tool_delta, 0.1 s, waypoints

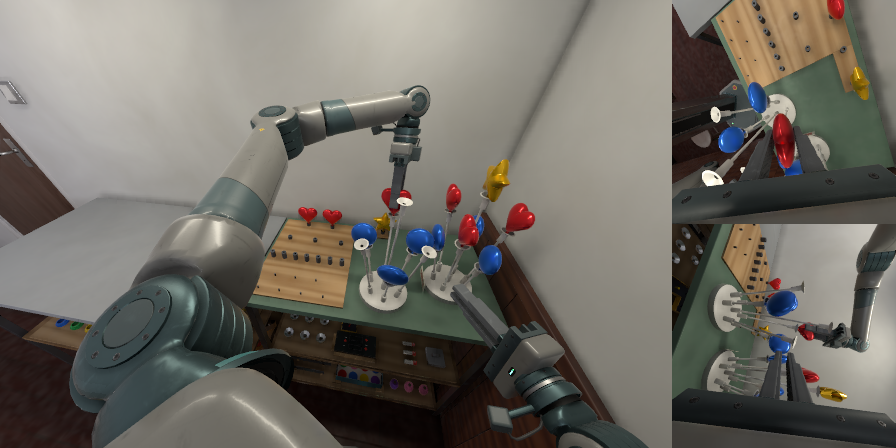R 262 411 282, -21 12 97, -2 -99 12, 9. L 175 358 560, -5 96 -27, 41 27 87, 36. Base. Head 46 38. Camera 651, 0 62 79, 100 0 0

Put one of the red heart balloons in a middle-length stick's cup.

R500500500500501500501 L500500500500500500526 B500500500 E499500
